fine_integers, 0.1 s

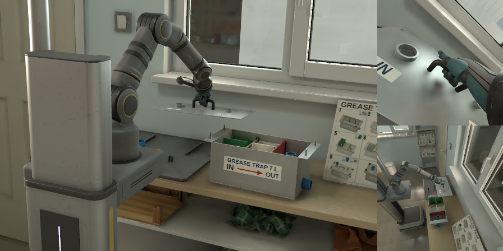R 605 -40 191, 1 16 -99, 100 -4 1, 0, tips 54 80 67, 19 39 47, 4 38 45. Base. Camera -1178 -755 692, 88 38 -28, 40 -92 3
60479,-4006,19125,-21847,-21029,-1766,0,5404,8034,6657,1918,3906,4739,422,3804,4510,0,0,0

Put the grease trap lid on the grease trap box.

57786,-10181,20075,-21910,-20892,-1670,0,5330,8040,6742,1936,4171,4584,422,4075,4339,2,-4,-6
